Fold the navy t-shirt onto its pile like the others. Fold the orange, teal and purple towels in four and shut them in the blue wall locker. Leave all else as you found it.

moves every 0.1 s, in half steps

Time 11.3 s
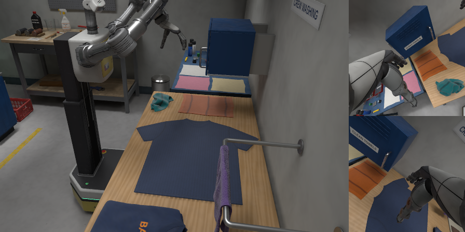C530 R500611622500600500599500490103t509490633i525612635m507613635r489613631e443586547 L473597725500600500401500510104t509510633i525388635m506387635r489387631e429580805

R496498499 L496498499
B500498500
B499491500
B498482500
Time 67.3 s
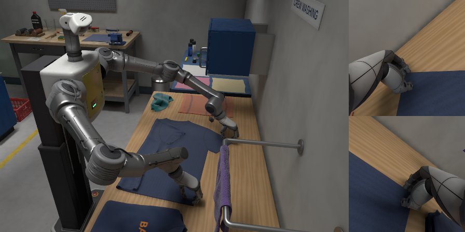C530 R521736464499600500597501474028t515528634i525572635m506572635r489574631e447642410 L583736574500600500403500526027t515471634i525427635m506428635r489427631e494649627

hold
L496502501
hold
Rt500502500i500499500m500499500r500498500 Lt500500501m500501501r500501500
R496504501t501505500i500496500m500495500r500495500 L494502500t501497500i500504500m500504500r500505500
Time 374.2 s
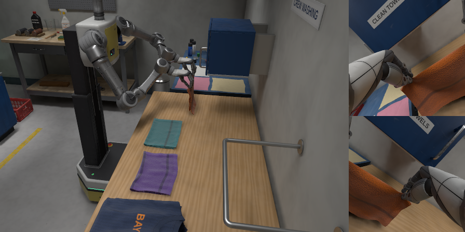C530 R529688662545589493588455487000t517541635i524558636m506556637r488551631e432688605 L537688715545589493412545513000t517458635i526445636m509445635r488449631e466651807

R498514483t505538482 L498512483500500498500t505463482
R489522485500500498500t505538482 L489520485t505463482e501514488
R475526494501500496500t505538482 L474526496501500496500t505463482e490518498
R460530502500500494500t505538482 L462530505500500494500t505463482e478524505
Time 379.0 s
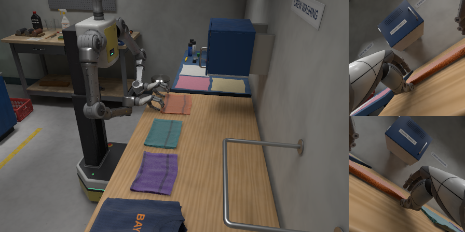C530 R479731667579560488559420491034t515526634i525576636m506576635r488576632e384701600 L487731721579560489440580509034t514475634i525424635m506424635r488424631e429684807

R487492501 L487492501
R475484502 L477484502
R468470502499498504500 L470468503501504502500
R474458498500496510500 L472454503500508506500
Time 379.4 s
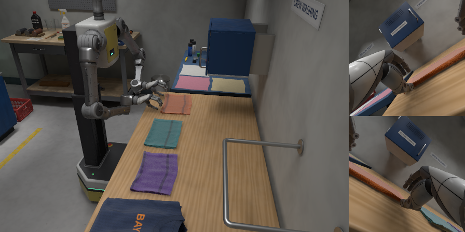C530 R475728667578561489560421491034t515526634i525576636m506576635r488576632e381701599 L483728721578561488440579510034t514474634i525424635m506424635r488424631e427683809

R492450484501492519500 L492438500503514513500e521454540
R508446467503488528500 L514428493505520520500e540438545
R518446459504486532500 L528422488507524522500e548426545
R520454462502486532500 L529420485507524520500e550426537
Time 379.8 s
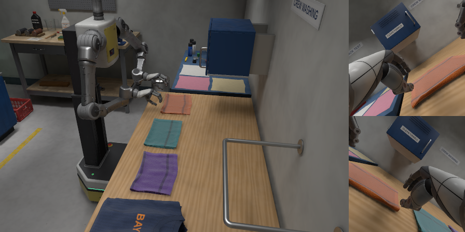C530 R475718662566575496575434495034t515526634i525576636m506576635r488576632e379697590 L484714720567572481432570521034t514474634i525424635m506424635r488424631e434670818

R514464470500486525500 L525422484511522507500e548436524
R507476479499486518500 L521430483516520492500e542450515
R506480483499488512500 L519434480518520484500e540458506
R508484484498488510500 L520436478519522480500e538460503
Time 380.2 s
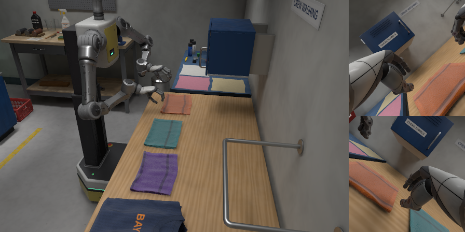C530 R477712657553584502584446504034t515526634i525576636m506576635r488576632e384691580 L489699716565573479437567539034t514474634i525424635m506424635r488424631e443659822

R508484484498486510500 L520436476520522478500e539460501
R506484485497486512500 L521438474520520476500e541458500
R505486487497486512500 L521440472520520478500
R505488489498486510500 L522440470520520478500
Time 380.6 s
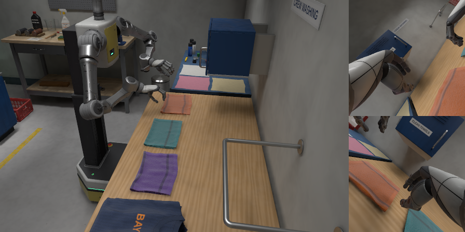C530 R479710654546589505588454514034t515526634i525576636m506576635r488576632e389685572 L495685711573565479456568558034t514474634i525424635m506424635r488424631e452650821

R503488488498486510500 L524440471522520479500
R502488490497488512500 L524440469522522479500
R504490491499486512500 L525442467520522478500e542446488
R506492491500486510500 L525444467520522478500e541446485
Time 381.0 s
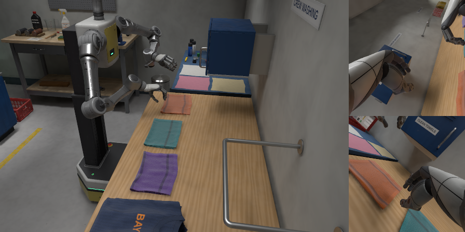C530 R480708652538592508589462524034t515526634i525576636m506576635r488576632e395678566 L500673704579557477477563574034t514474634i525424635m506424635r488424631e460640819

R506492491498486510500 L525446465520520478500e541446485
R505492495497486512500 L526446463520520478500
R505494495497486512500 L528446464522520479500
R505496495498486510500 L528448462522522479500
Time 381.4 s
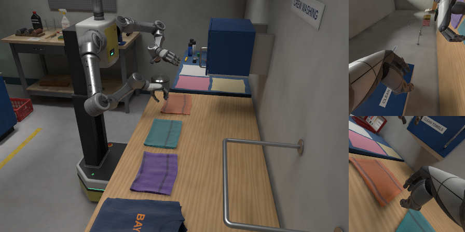C530 R481707651529595510589469534034t515526634i525576636m506576635r488576632e402670560 L507661696584547473498552585034t514474634i525424635m506424635r488424631e469629816

R507496498498486510500 L527448459519522480500
R509496498498486510500 L529448458519520480500e533444475
R508496500498486508500 L532450456520520478500e534442469
R509498498496486507500 L533452452522522479500e533444465
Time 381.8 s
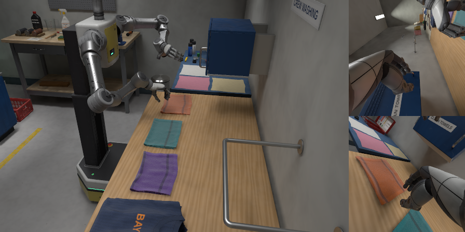C530 R483707651522597510587476544034t515526634i525576636m506576635r488576632e408662557 L514650686586539466519537591034t514474634i525424635m506424635r488424631e476617810

R508498500496484507500 L535454449521522481500e535444459
R509496498497484505500 L537454443519520480500e534446453
R509498498497484505500 L537456441520520478500
R510498500497484505500 L538456439522520479500
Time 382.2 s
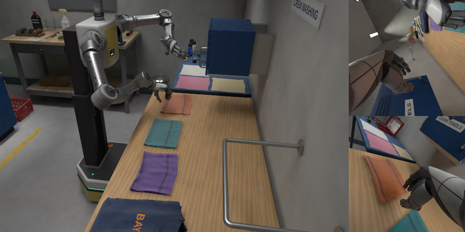C530 R485707650516598510582481554034t515526634i525576636m506576635r488576632e414655554 L523641674586531459537518591034t514474634i525424635m506424635r488424631e483605801

R510496500497486505500 L535460443519520482500
R508498500497488505500 L529466452517516484500
R504498501499492504500 L520476468511512488500
R502496500500496502500 L511484480506506493500
